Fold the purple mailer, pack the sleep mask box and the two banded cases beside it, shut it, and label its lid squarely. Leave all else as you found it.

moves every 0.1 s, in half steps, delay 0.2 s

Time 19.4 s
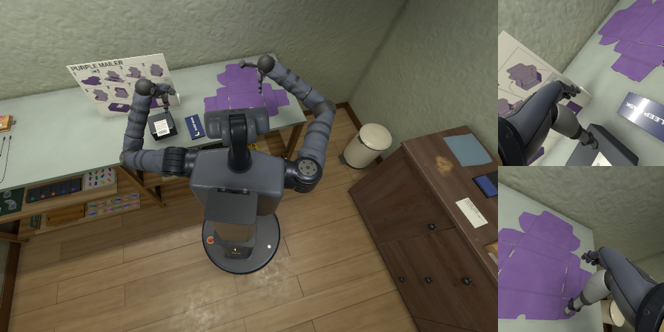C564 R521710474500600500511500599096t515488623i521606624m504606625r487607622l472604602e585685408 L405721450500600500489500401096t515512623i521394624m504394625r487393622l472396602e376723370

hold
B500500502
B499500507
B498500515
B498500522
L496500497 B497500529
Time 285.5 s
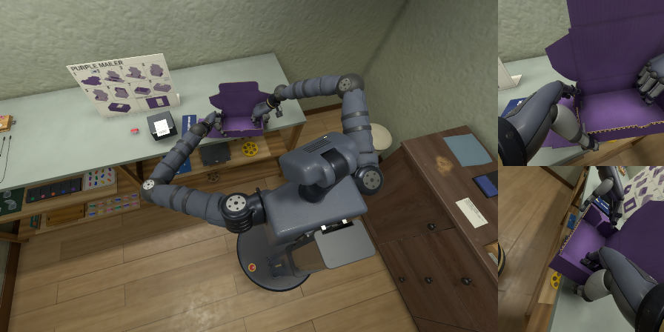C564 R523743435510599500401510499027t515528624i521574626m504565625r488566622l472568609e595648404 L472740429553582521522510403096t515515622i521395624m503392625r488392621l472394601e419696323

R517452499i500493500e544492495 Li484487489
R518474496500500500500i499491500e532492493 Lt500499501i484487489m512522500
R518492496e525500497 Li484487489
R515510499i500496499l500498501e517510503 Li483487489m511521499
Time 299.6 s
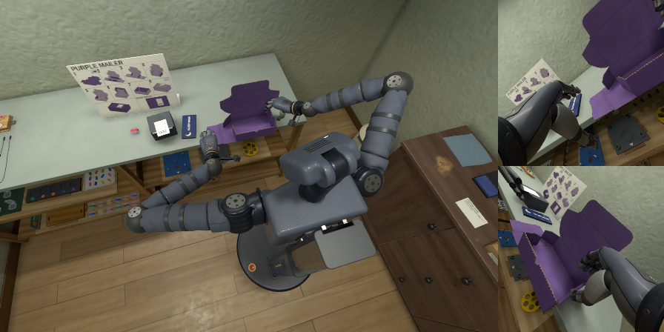C564 R535724433473594520426466559047t515516624i521578625m504578626r487578621l472580609e629638395 L464731394489588546519547414096t515512623i521394624m504393625r488394622l472396602e414691295

R452502496482528484500e384450475
R451502495482528484500e380456466
R452500496482528484500e386466461
R453500498482528484500e397480465
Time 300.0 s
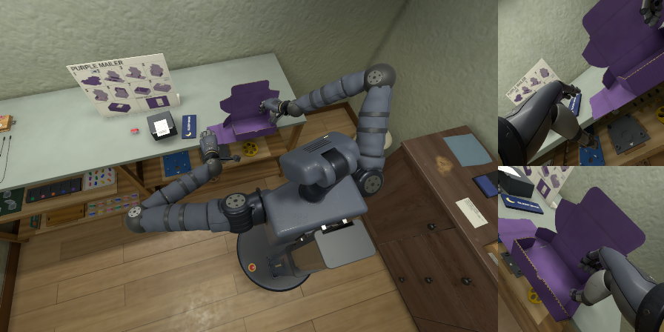C564 R526725433487598513438481576047t515516624i521578625m504578626r487578621l472580609e607628392 L464731394489588546519547414096t515512623i521394624m504393625r488394622l472396602e414691295

R453502498482528486500e415496476
R467502496487518491500e451506490
R487502495e484504499
R500498500498502501500e498500501
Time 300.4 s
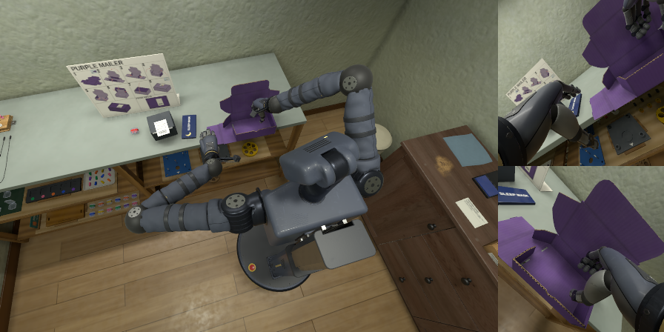C564 R516725431499600502454498589047t515516624i521578625m504578626r487578621l472580609e585624385 L463731394489588546519547414096t515512623i521394624m504393625r488394622l472396602e414691295

hold
hold
R500530504t500498500i500502500m500502500r500502500l500501500e503526525
R501560511t500490500i500510500m500510500r500510500l500510500e511554550
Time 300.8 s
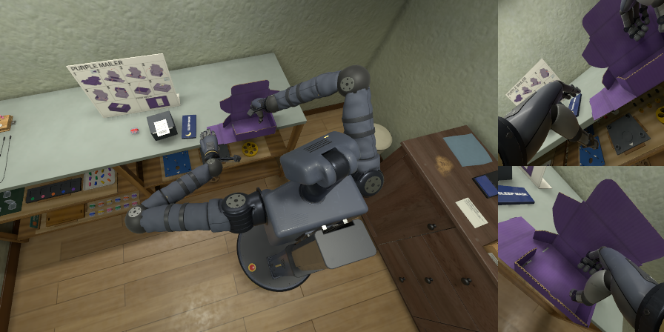C564 R516725431499600500455500589047t515516624i521578625m504578626r487578621l472580609e583624385 L464731394489588546519547414096t515512623i521394624m504393625r488394622l472396602e414691295

R502580513t500482500i500518500m500518500r500517500l500514498e518578565
R500584509500502500500t500476499i500522500m500524500r500523500l500516495e521590568
R500570504l500513494e520582555
R499550503t500490498i500508498r500510500e517562536
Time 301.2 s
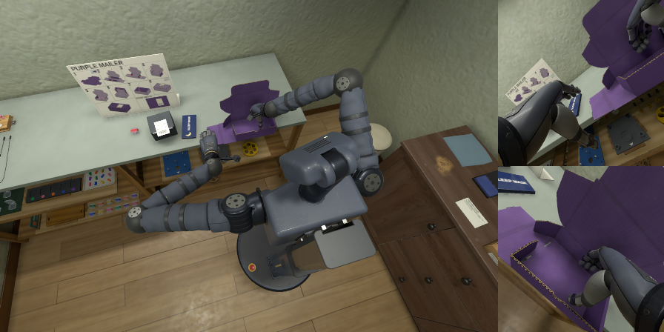C564 R516738433500600500455500589074t515502625i521592626m504592626r487592622l472592608e585634394 L464731394489588546519547414096t515512623i521394624m504393625r488394622l472396602e414691295

R500530500t501494498m500504499e513542523
R501518502t502494498m500504499r500503500e511526515
R500510504t502492498m500505499r500503499e511518510
Re511516508
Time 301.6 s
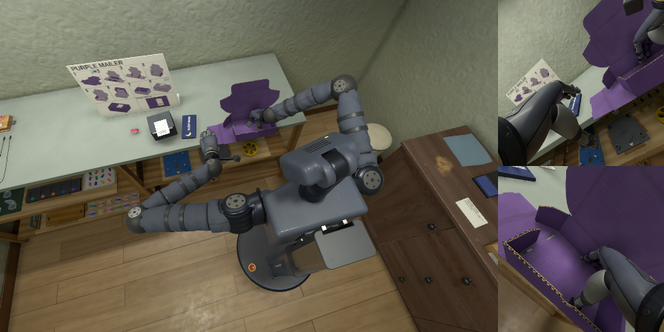C564 R515747434500600500456499590093t514493624i521601626m504602626r488604622l472603603e589648403 L464731394489588546519548414096t515512623i521394624m504393625r488394622l472396602e414691295

Rt502491498m499506499r500503499
Rt502490497
Rt502490496m499506498r500504499
Rt503489496m499507498
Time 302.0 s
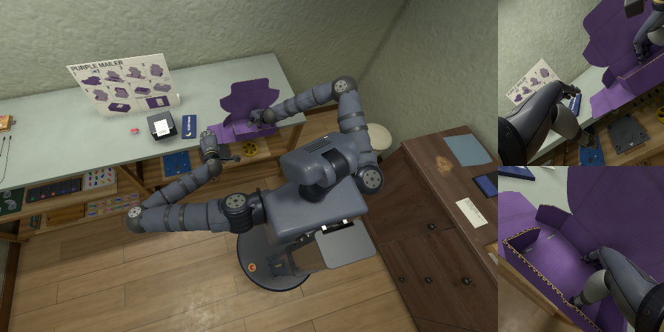C564 R515748434499600501456499590094t514493624i521600626m505603626r488605622l472604603e591651404 L464731394489588546519547414096t515512623i521394624m504393625r488394622l472396602e414691295

Rt503488496r499504499
Rt502487495
Rm499508498r499504498
Rt502487495
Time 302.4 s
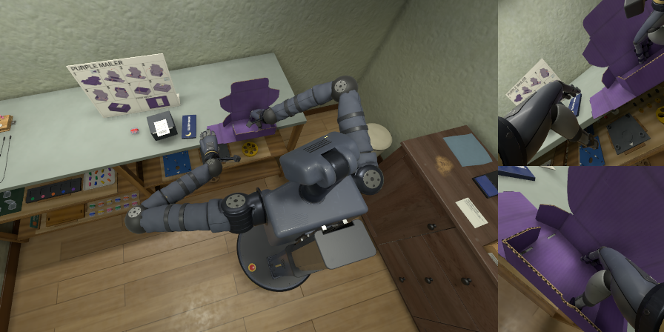C564 R515748434499600501456499590094t515493624i521600626m504603626r488605622l472604603e591651404 L464731394489588546519547414096t515512623i521394624m504393625r488394622l472396602e414691295

R501502497t499487495m499509498e505504502
R503502496497498499500t504486495e512510506
R502502495t500486495m499509498e514512507
R504502494t499485494e514512507
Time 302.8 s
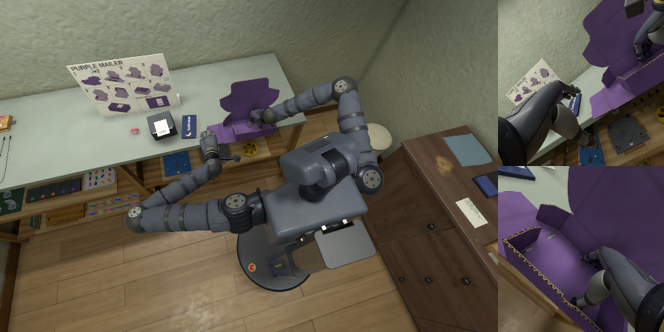C564 R515748434500600501456499590094t514494624i521600626m504604625r487606621l472604603e591652405 L464731394489588546519547414096t515512623i521394624m504393625r488394622l472396602e414691295

R503502492t503484494e512512506
R501502493500498500500t503484494e512512506
Rt504484494e508506503
Rt503483494
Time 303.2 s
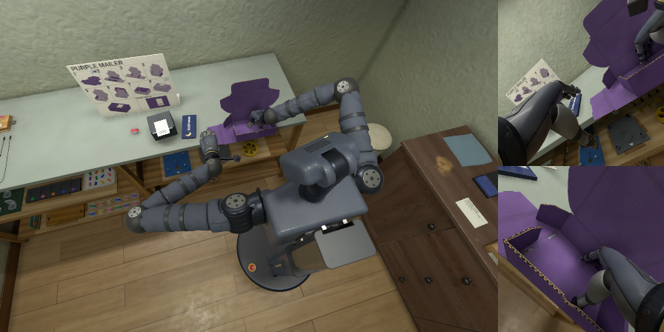C564 R516748433500600501455499589094t514494624i521600626m504605626r487606621l472604603e594654406 L464731394489588546519547414096t515512623i521394624m504393625r488394622l472396602e414691295

R501500497497500499500
Rt503482493r500503499
R500502500t502481493
Rt501492499i500500499m500501499r500497500l500497502
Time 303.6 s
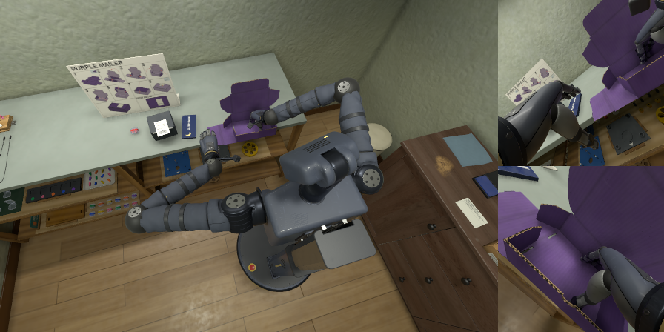C564 R516748432500600501455499589094t514494624i521600626m504605626r487606621l472604603e595655406 L464731394489588546519547414096t515512623i521394624m504393625r488394622l472396602e414691295

R500510500t501506503i500499501m500499500r500496500e504514505
R500518500t501528503i500489502m500493501r500496500e506524508
R500516500t502547499i500480503m500488501
Rt503547496i500479502m501487501
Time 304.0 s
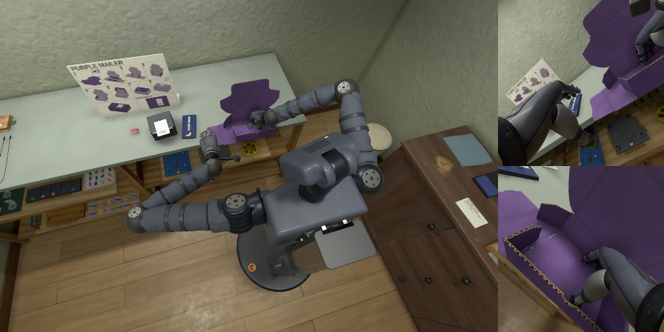C564 R516749432500600501454499589090t515496625i521598627m504603625r487602621l472601604e595656407 L464731394489588546519547414096t515512623i521394624m504393625r488394622l472396602e414691295

R502518504t503537495i500486501
Rt502515497i500493499m500495499
Rt500490501i500503498m500501499 L498504510499500498500t500490502i500504501m500504500r500504500l500503502
Rt498469501i500508496m500496499r500486500l500488505 L495506527498504490500t500482502i500512501m500512500r500512500l501509505
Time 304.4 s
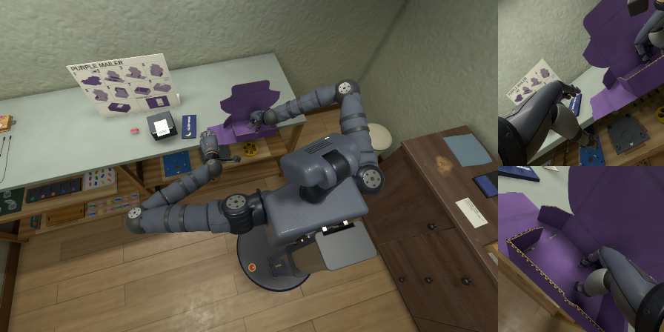C564 R515748432499600501454499589031t517539624i521579629m504590626r487601621l472601604e596657407 L464731393489588546519548414096t515512623i521394624m504393625r488394622l472396602e414691295

Rt499465500i500518496m500505500r500493500l500495502 L492512544496508482500i500513501m500512500r499512500
Rt498454498i500526496m500510500r500503500l500502499 L490514549496508478500t500489500i500511500m500512500r499511500l501509504e500496513
Rt498454496i500515499m500511500r500509500 L495508531498504486500t500490500i500511500m500512500r500512500l500509503
Rt498459492i500504500m500510499 Lt500488500i500511500m500512500r500512500l500509502
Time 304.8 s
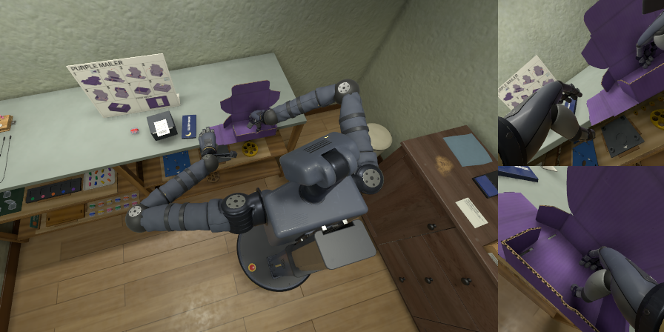C564 R515749433499600501454499589055t517521624i521592625m504591625r487592621l472594607e596658407 L463733400499589545520544412074t515496625i521407626m504405625r487405622l473404607e414691296

Rt499486496i500497502m500508500 Lt500490500i500511500m500512500r500512500l500512501
Rt500491497m499509500 Lt500497500i500504500m500506500r500505500l500507500
R501502502500500500500m499510500r500502500 Lt500498500i500505500m500505500r500505500l500504500
Rt501492497i500499500m499511500r500502500 Lt500500499i500501500m500501500r500504500l500503500
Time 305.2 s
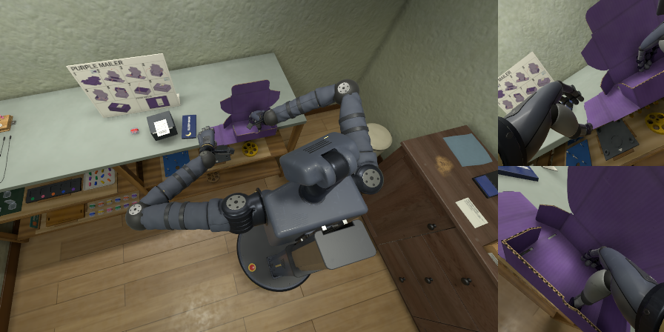C564 R515749433499600501455499589092t514491624i521601625m504595625r487599622l472600605e596658407 L463733402503590544521543412048t515483625i521421626m504420625r487420622l473418609e414691298

R501502502m500509500 L501500502t500497499i500503499r500503500
Rt501493498r500502499 Lt500496500i500503500m500502500
Lt500497500
Rt501493498 L499504507498502496500t500490498i500506499m500504499
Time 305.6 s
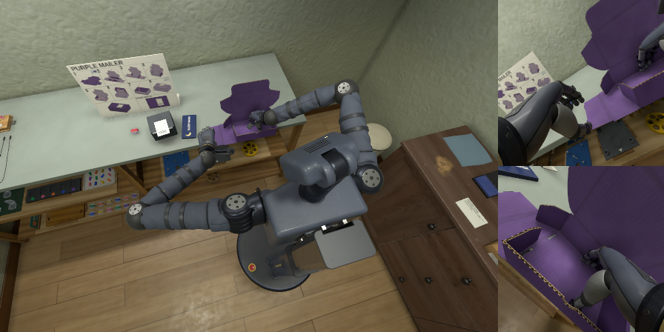C564 R515749433499600502455498589093t514492624i521600625m504600626r487600622l472600605e596658407 L463733402503590544521543412044t515482624i521424625m504422625r487424622l473422609e414691298

Rr500502500 L495508522497504488500t500502500i500499500m500501500
Rt502493498 L492510535497506484500i500498500
Rt502493498 L492512539498506481500
Rt502494498 L493514541497508479500
